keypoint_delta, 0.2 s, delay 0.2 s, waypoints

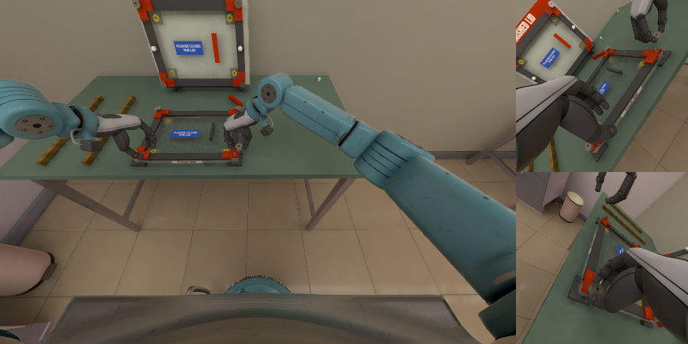R -63 418 400, 0 100 -1, -97 0 26, 17, tips 15 30 124, 25 63 125, 6 62 125. L -321 362 331, 0 100 1, -31 1 -95, 30, tips 16 -24 124, 24 -70 125, 6 -69 126. Base. Head 0 55. Camera 500, 0 82 57, 100 0 0

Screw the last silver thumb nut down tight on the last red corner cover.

R482514500486500504513499496t502512497i499493498m500495498 L499500500499501496502501505t500500500i500500500m500500500 B500500500 E501500
